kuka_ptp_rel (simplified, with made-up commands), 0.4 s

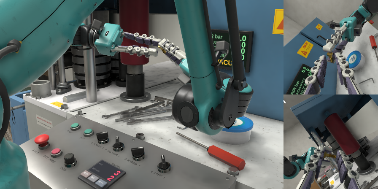R joints 6 54 160 106 76 135, 619 -1 234, 33 91 26, 68 -4 -73, 29. L joints 13 39 148 84 83 48, 609 47 239, 34 -93 -11, -72 -18 -67, 21. Torso joints 185. Camera -18 -488 354, 70 65 -29, 68 -74 -1

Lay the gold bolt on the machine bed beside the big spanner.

R: GRIP(21.0)
L: PTP_REL {A1 -0.51, A2 -0.01, A3 -0.08, A4 0.00, A5 -0.51, A6 0.05}
